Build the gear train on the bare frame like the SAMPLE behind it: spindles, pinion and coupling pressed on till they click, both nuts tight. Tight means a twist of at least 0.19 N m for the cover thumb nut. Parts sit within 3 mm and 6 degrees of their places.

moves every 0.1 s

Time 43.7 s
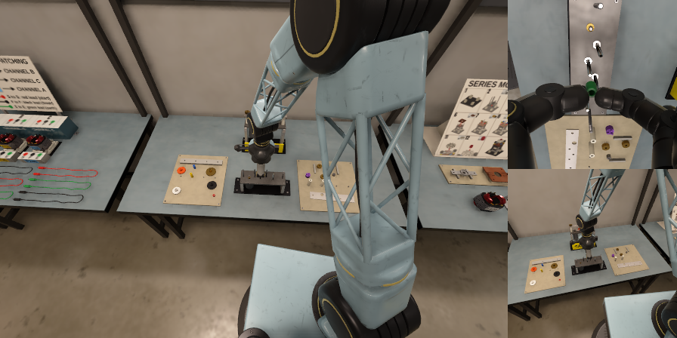C555 R510687382501600507506493600005t500484658i530605672m500512660r470594677e529522317

R501509501
R501517501499500501500
R500517501
R500512500
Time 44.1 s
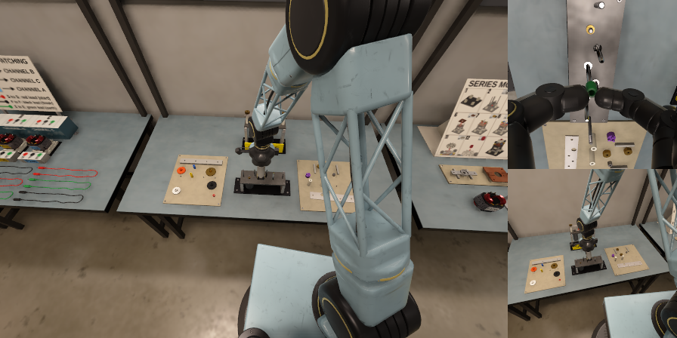C555 R510694382501600506506494600005t500484658i530605672m500512660r470594677e529525321

R500512499
R500515500
R500521500
R500524500
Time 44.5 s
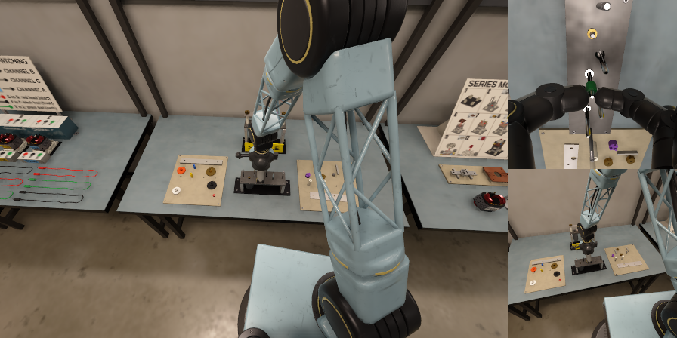C555 R510701382501600506506494600005t500484658i530605672m500513660r470594677e527529326

R500522500
R501517500
R501509500
hold
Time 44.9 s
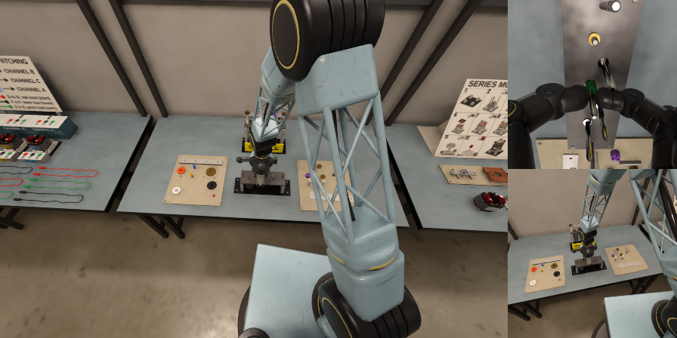C555 R510707382501600506506494600005t500484658i530605672m500512660r470594677e525534331

hold
R500500500t500504498i500503498m500494497
R500501500t500501499i500501499m500498499
Rt500499500i500501500m500501500
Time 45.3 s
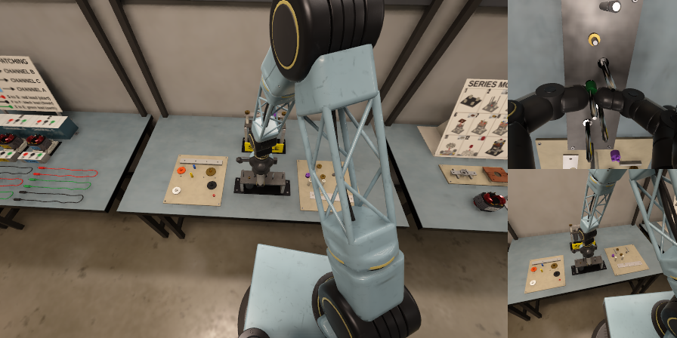C555 R510707383501600506506494600005t500484658i530603673m500513660r470594677e525534331

hold
Rt500498500i500502499m500502500
hold
Rt500496500i500508495m500504500r500511494
R500493499t500497500i500510493r500519490
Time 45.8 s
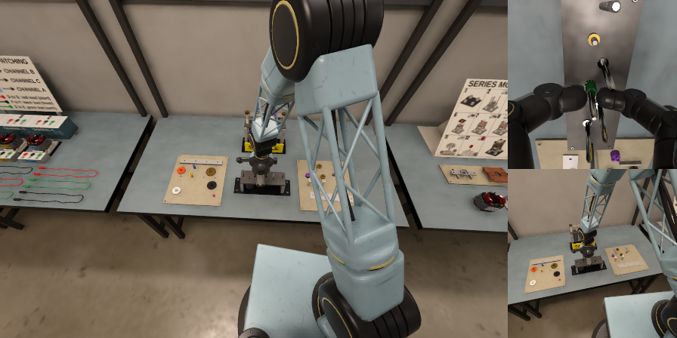C555 R510707383501600506506494600009t500482658i530606672m500515660r470596676e525534331

R500483499i500508494m500503500r500524485
R500474499i500511491r500516489
R498471499i500509493
R486476492500502500500i500510492r500506495
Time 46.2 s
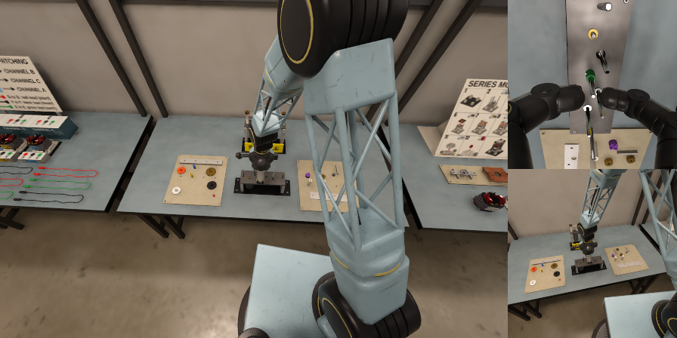C555 R509698382500600506506494600014t500480658i530618662m500517660r470614666e527528324

R471483483499505500500i500506495r500506495
R459493478499508500500i500503497
R455501479500510499500
R453508483500510499500i500502498r500505496
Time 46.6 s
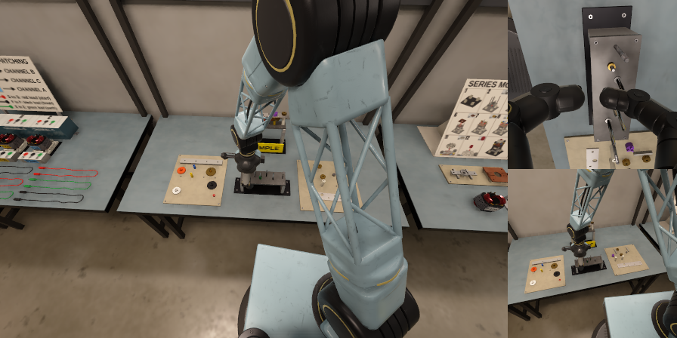C555 R494694374501600506517494598014t500480658i530622659m500517660r470616664e517526316

R452512485500510500500i500504496
R453516489501511500500r500505496
R454518492501511500500r500505496
R454522495500510501500r500505496
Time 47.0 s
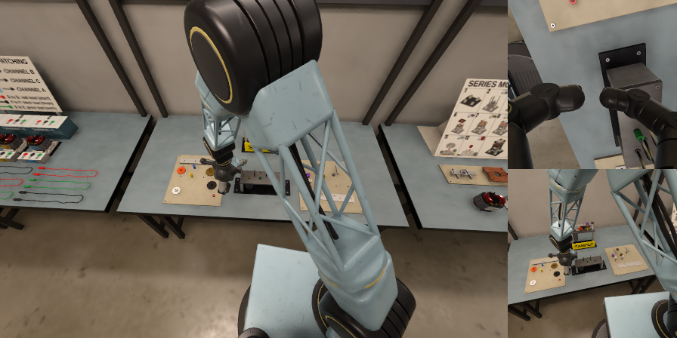C555 R473700369503600506533494594014t500480658i530622659m500517660r470621660e499532313

R457526499500510501500
R462531503501509500500
R467535504501508500500
R478534504501505501500
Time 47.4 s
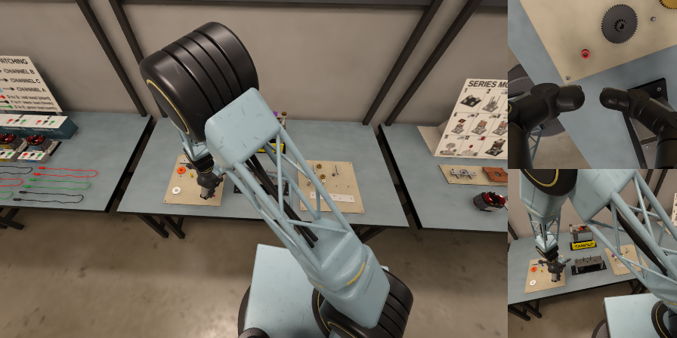C555 R456714370504600505546493588014t500480658i530622659m500517660r470625657e484546315

R491528503
R499517501
R501506500
hold
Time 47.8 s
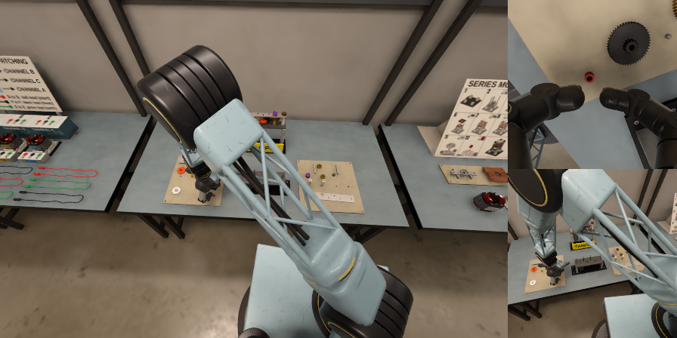C555 R453722370504600506548493588014t500480658i530622659m500517660r470625657e479552318

hold
hold
hold
R500509500
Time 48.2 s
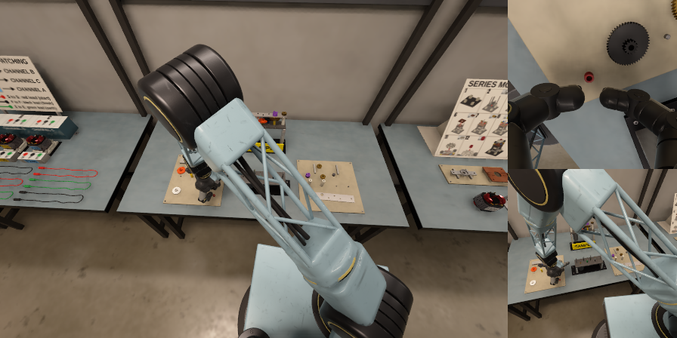C555 R453722370503600506548493588014t500480658i530622659m500517660r470625657e480552318

R500519500
R500521500
R500516499t500502500i500503497m500498500
R501509499500500500500t500505500m500495500
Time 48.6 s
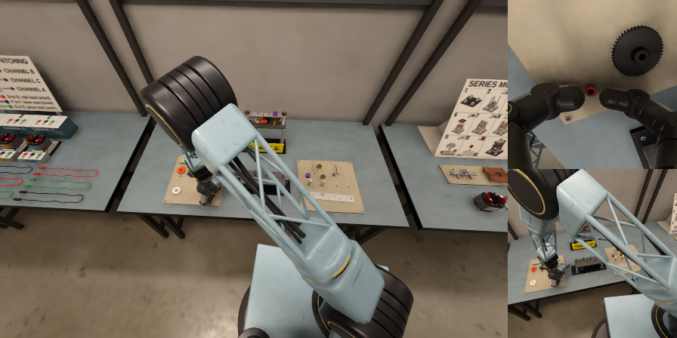C555 R453730370503600506548493588013t500481658i530622660m500517660r470625657e477558321

R501505499m500495500
R500502500t500505500i500503497m500495500
Rt500504500m500498500
Rt500500499i500503497m500497498r500499501
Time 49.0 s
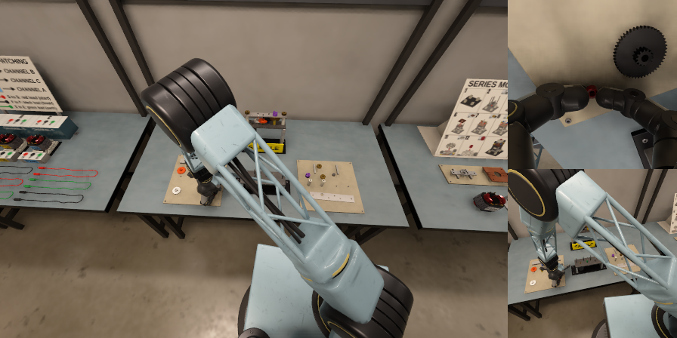C555 R453731370503600506548493588006t500485658i530621660m500514661r470625657e476559321

Rt500501498i500501499m500495497r500495504
R501499500i500498501r500493506
R501490500t500503499i500497502m500495498r500493506
R502479501t500503499i500498502m500495498r500492506
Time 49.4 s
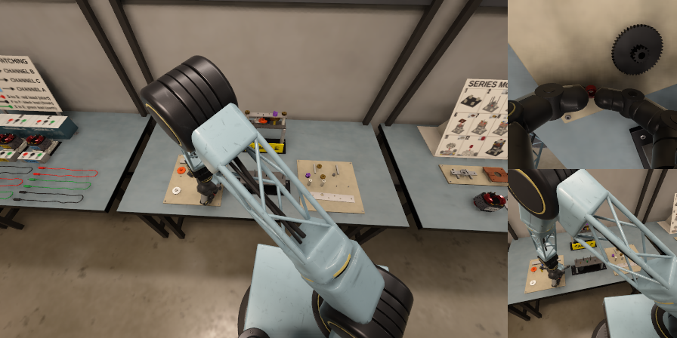C555 R454728370503600506548493588005t500484658i530614666m500512660r470618662e477557320

R509467503500497500500t500504498i500499501m500494498r500492506
R517460505500494500500i500499500m500493497r500492506
R526459508499492500500t500505497i500498502r500492505
R532462510499490500500i500496502m500492496r500492505
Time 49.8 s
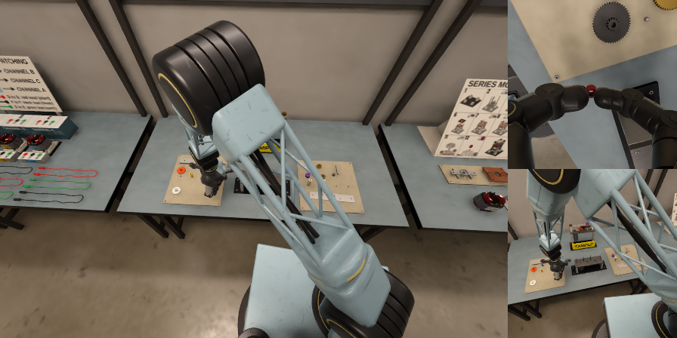C555 R462711373502600506539493592005t500484658i530612667m500512660r470608670e487545318

R535466511499489500500i500492505
R537468512499489500500i500492505r500493504
R539470512499489500500i500492505r500494503
R540472513499489500500
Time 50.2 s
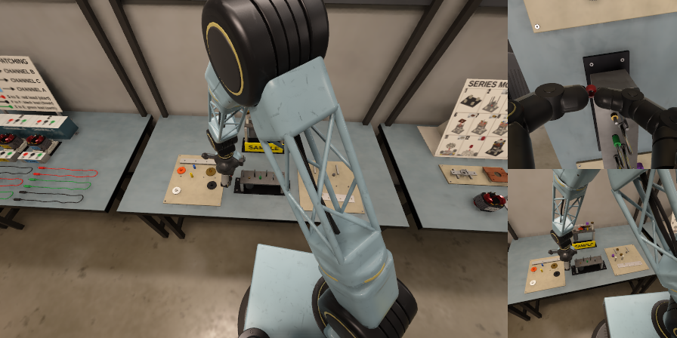C555 R478698378501600506522494597005t500484658i530603673m500512660r470601674e505533318

R541473514499490499500i500496502r500496502
R542476513499491499500i500497501r500495502
R543479513500491500500
R542485513499493500500i500497501
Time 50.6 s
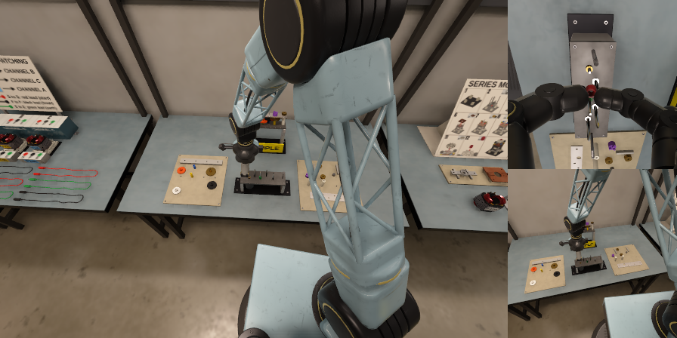C555 R497688384500600506508494599005t500484658i530599674m500512660r470596676e521525318

R531498509499496500500i500496502
R516509506
R505510502
hold
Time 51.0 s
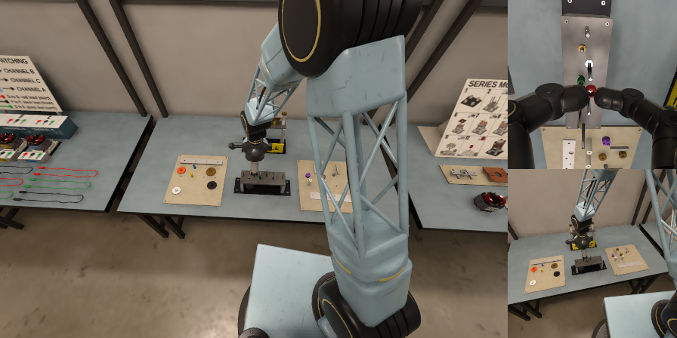C555 R503690386500600505506495600005t500484658i530596676m500512660r470595676e527526321

hold
hold
R500509500501500499500
R500517501
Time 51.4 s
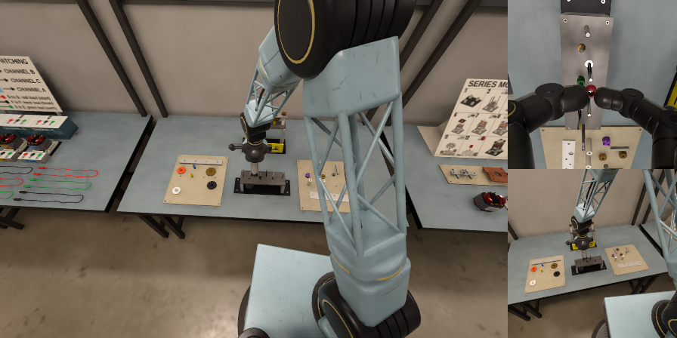C555 R503692386501600506506494600005t500484658i530596676m500512660r470595676e525526322

R500517501
R500512500
R500512499
R500515500
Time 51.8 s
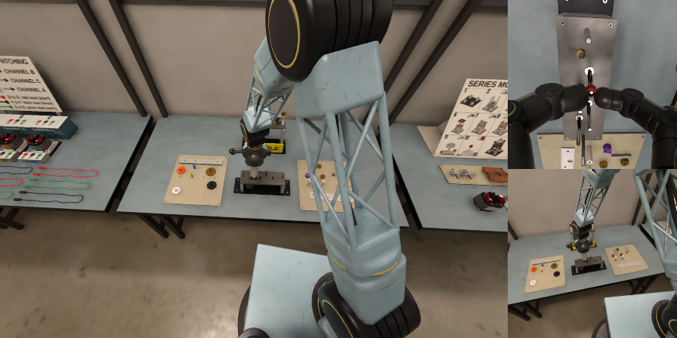C555 R503699386501600506506494600005t500484658i530596676m500512660r470595676e523530326

R500521501
R500524500
R500522499
R500517500
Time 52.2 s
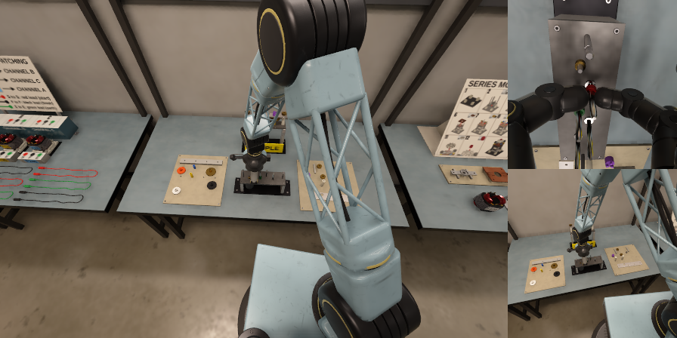C555 R503708386501600505506494600005t500484658i530596676m500512660r470595676e521536332

R501508500
hold
R500500500
hold
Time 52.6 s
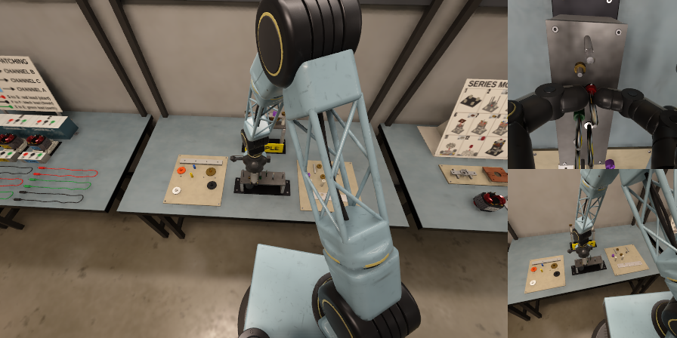C555 R503710386501600506506494600005t500484658i530596676m500512660r470595676e520537333

Rt500504498i500499500m500494497
Rt500501499m500498499
R500501500t500499500i500501500m500501500
Ri500501500
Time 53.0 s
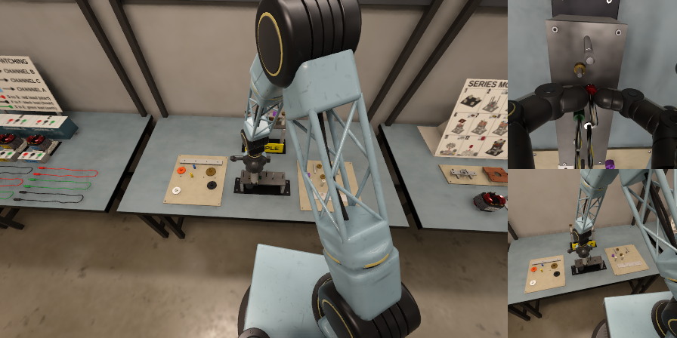C555 R503710386501600506506494600006t500484658i530596676m500512660r470595676e520537333

Rt500498500
Rm500502500
Rt500496500m500504500
Rt500499500m500502500
R499492499500499500500t500497500i500512494m500504500r500512494
R496480499500498500500t500496500i500520488m500505500r500517491
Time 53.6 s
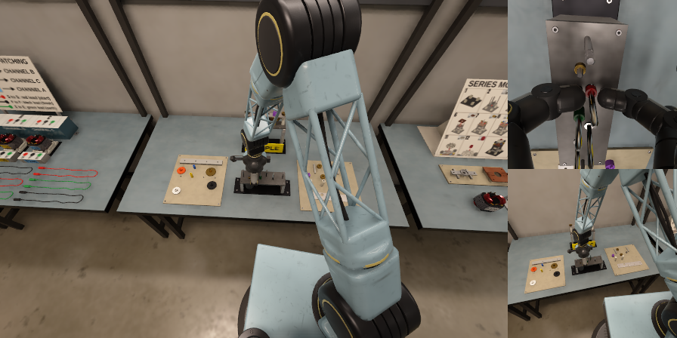C555 R503709386501600506506494600011t500481658i530598676m500515660r470597675e520537332

R486471497500492500500t500497500i500521487r500517490
R472468495500485500500i500516488r500516489
R461470496500480499500i500510492r500514489
R456474497500477499500i500507494
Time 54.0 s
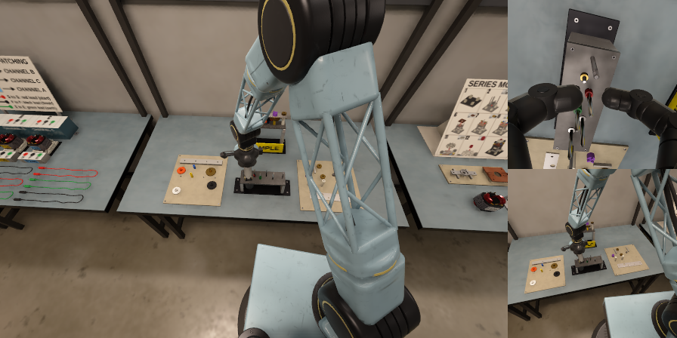C555 R492696385500600506486494599019t500478657i530620661m500520660r470618663e520530324

R453480499499475500500i500505496r500507495
R453484501499474501500
R451488503500473501500
R450491504500472500500
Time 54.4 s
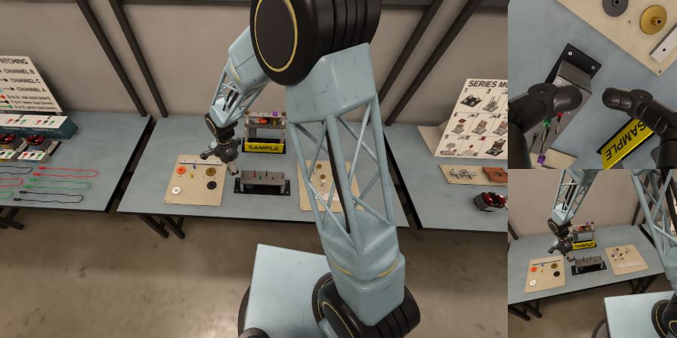C555 R471688385497600505448494585019t500478658i530624658m500520660r470625657e518530323

R449495506500472500500
R450499509500472501500i500501499
R451503511500472501500
R452508512500472501500
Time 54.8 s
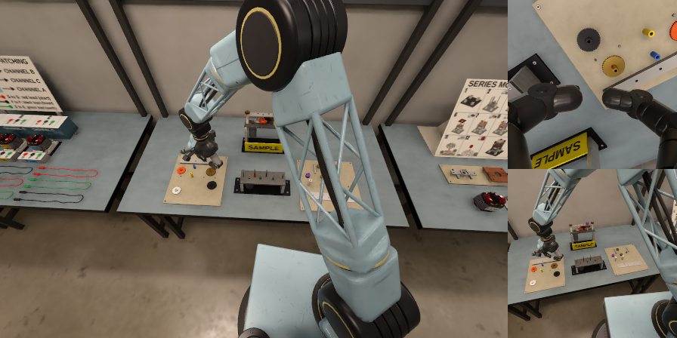C555 R449687388496600504417494556019t500478658i530624658m500520660r470625657e513538330

R453515512500472501500
R456521514500473501500
R461529514500475501500
R467536513500477502500
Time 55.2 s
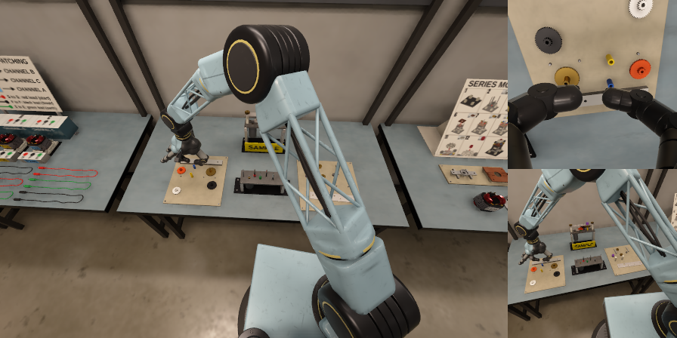C555 R430696394495600500402495517019t500478658i530623658m500520660r470625657e506554342

R476542510500478502500i500502498
R485545507501481501500
R491541504501487501500
R496532501
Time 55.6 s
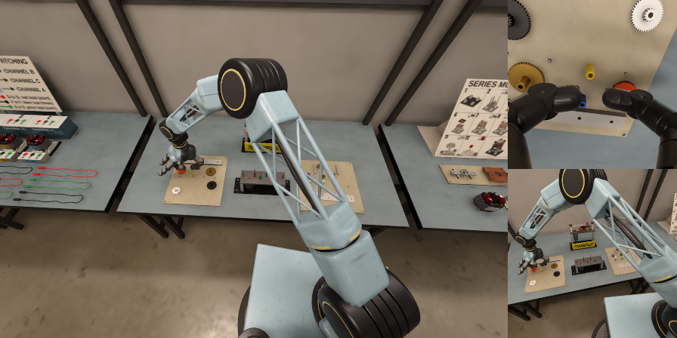C555 R422714397494600498401494489019t500478658i530623659m500520660r470624657e501571351

R501518500
R502506499
R501501499
hold
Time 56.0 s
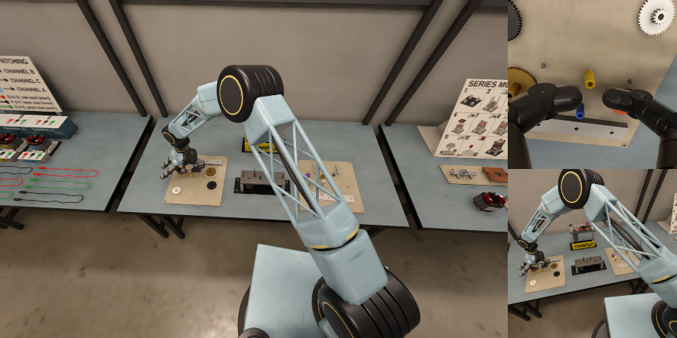C555 R422719398493600499401493489019t500478658i530623659m500520660r470624657e500574352

hold
R500506500
R500515500
R500520501
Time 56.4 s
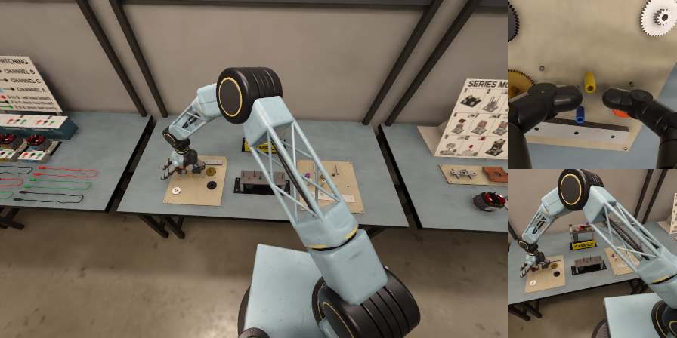C555 R421722398493600499401493489019t500478658i530623659m500520660r470624657e499576353

R500517501i500502498m500499500
R501511500t500504500m500496500
R501506500t500505500m500495500
Rm500495500
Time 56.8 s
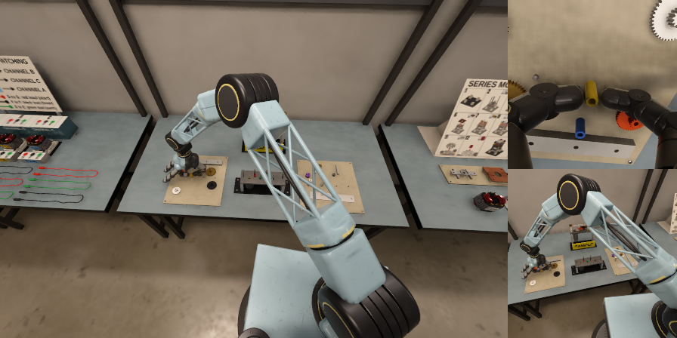C555 R422728398493600499401493489014t500480658i530622659m500517660r470624657e498580354

Rt500504500m500495500
Rt500503500m500495500
Rt500499500m500498499
Rt500501499i500500499m500496497r500496504
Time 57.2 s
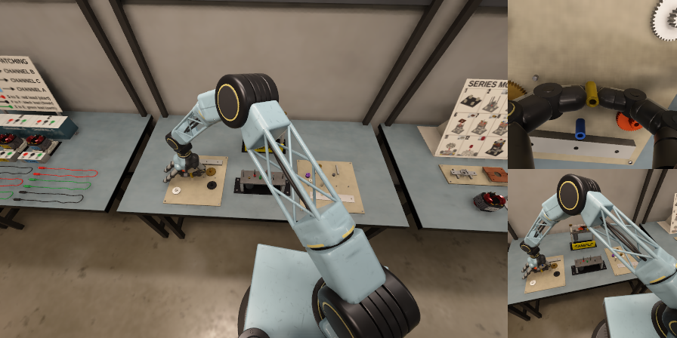C555 R422728398493600499401493489009t500482658i530622659m500514661r470624657e498580354

R501492500t500503497i500496504m500493495r500493506
R502482500i500492506r500493506
R511471498500505500500t500505498i500492506m500493497r500492506
R524466495500512500500i500492506r500492506
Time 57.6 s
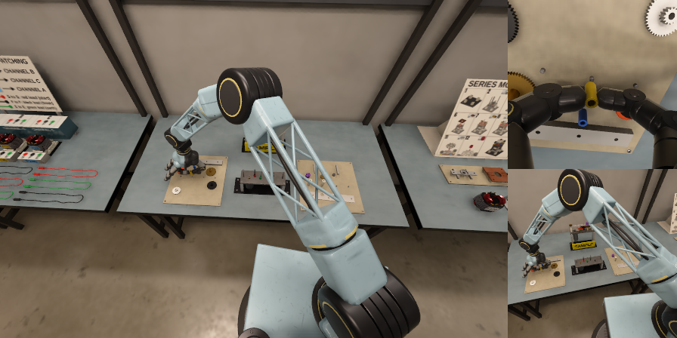C555 R424721397493600499401493492008t500482657i530614665m500513659r470617663e500574352

R534465494500517500500i500492505r500492506
R540469494500520500500i500493505r500492505
R543473493499522500500i500496503r500492505
R545475493499523500500i500495503r500492505
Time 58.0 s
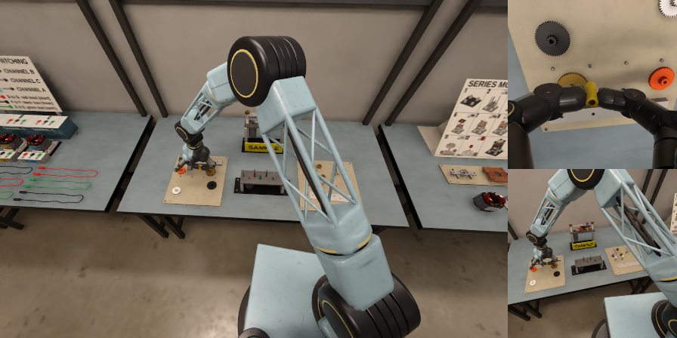C555 R440708395493600502403492521007t500483657i530607671m500513660r470607670e509556345

R546476493499524500500i500500499r500492505
R547478492499525499500
R547480492499526499500
R547481492499526500500
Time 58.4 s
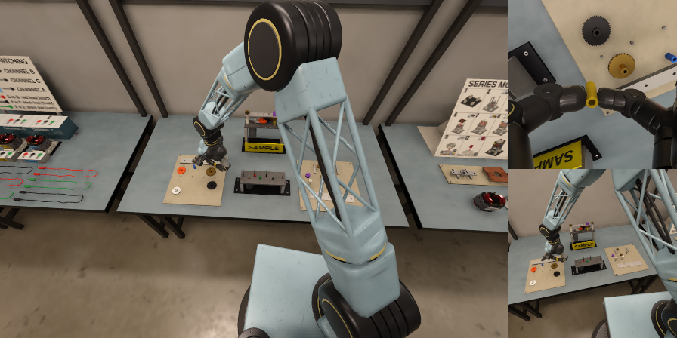C555 R460698392493600504418492556007t500483657i530601674m500513660r470600675e517541336

R548481492499526500500
R548482493499526499500
R548483492499526499500
R548485492499526499500
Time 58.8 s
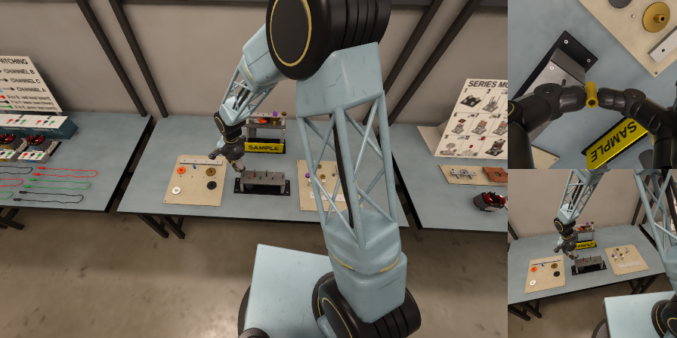C555 R481690388495600506446492584007t500483657i530601674m500513660r470600675e525530326

R549486493500525499500
R549487493500524499500
R549488492499523500500
R550489492499522500500
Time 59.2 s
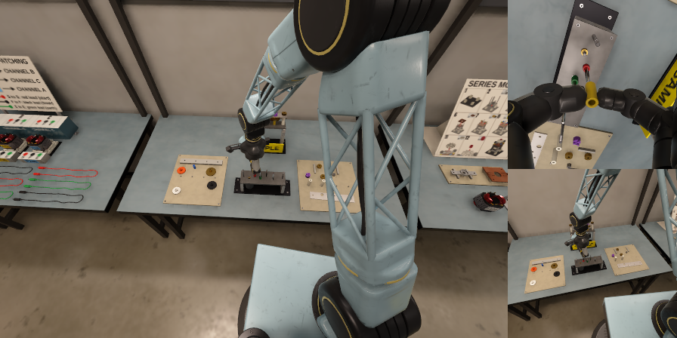C555 R503684385497600507481492598007t500483657i530601674m500513660r470600675e532522318

R550493492500519499500
R548498492500517499500
R537507494499511499500
R521515497499505499500
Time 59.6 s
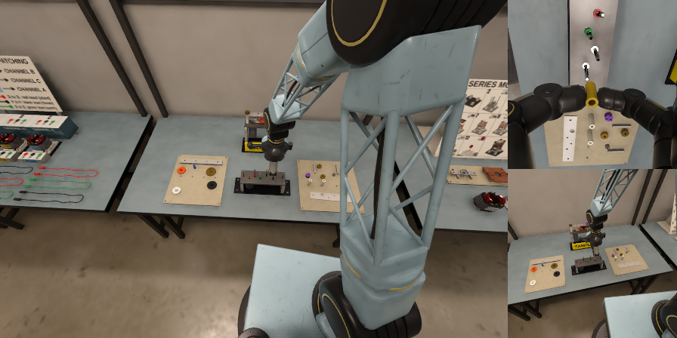C555 R521683382499600508505492600007t500483657i530601674m500513660r470600675e538519314

R508514499
hold
hold
hold
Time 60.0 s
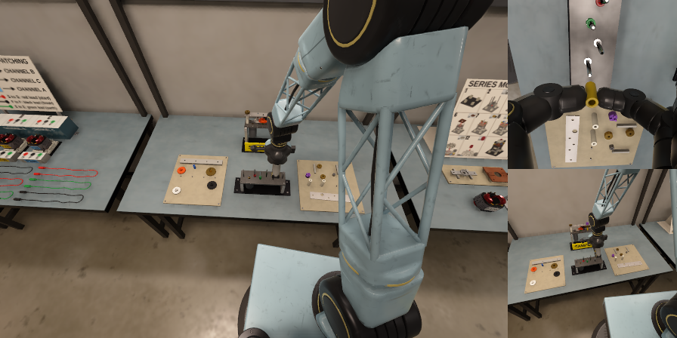C555 R524687381500600507507493600007t500483657i530601674m500513660r470600675e538520317

R499509501
R499518501
R499518501
R500513500
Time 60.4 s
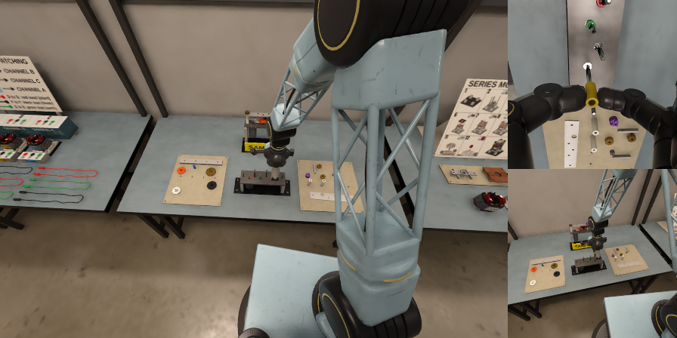C555 R524693381500600507506493600007t500483657i530601674m500513660r470600675e536523321

R500512500
R501515499
R500521500
R500524500
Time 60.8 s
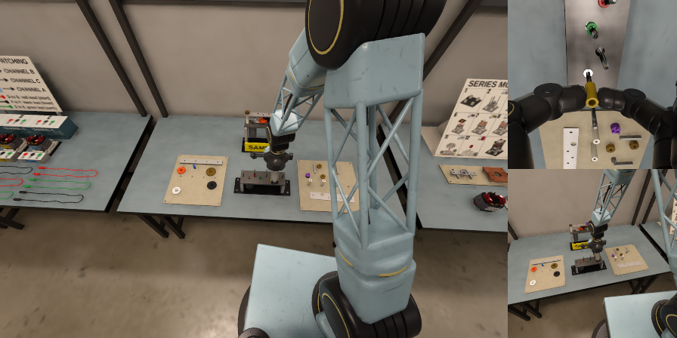C555 R524700382500600507506493600007t500483657i530601674m500513660r470600675e535528327

R500522500
R500517500
R500509500
hold
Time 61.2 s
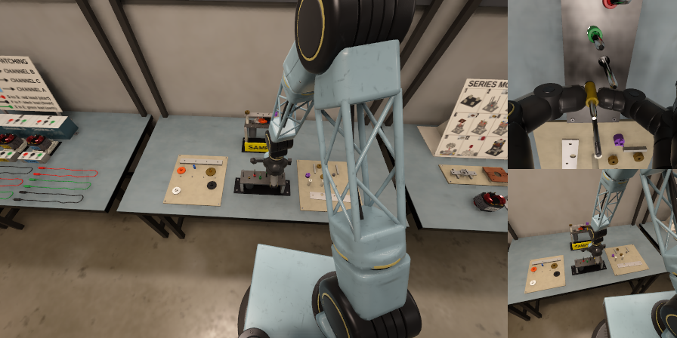C555 R524707382500600507506493600007t500483657i530601674m500513660r470600675e533532332

hold
hold
R500500500t500503499i500505497m500495498
R500501500t500501499i500502499m500498499
Rt500499500i500501500m500501500
